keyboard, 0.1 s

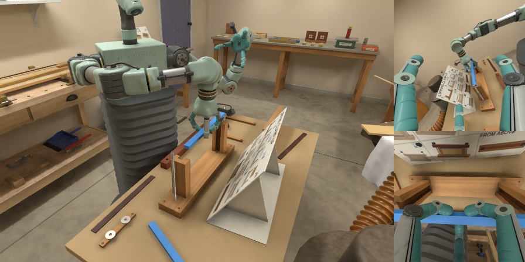R 31 453 768, -2 100 9, -86 3 -51, 26, tips 0 -22 132, 17 9 131, -20 11 133. L 167 223 1110, -36 7 -93, -93 1 36, 142, tips 0 82 147, 71 -41 147, -71 -41 147. Base. Camera 651, 0 50 87, 100 0 0

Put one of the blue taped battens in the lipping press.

R> w1 k1 l1 x15
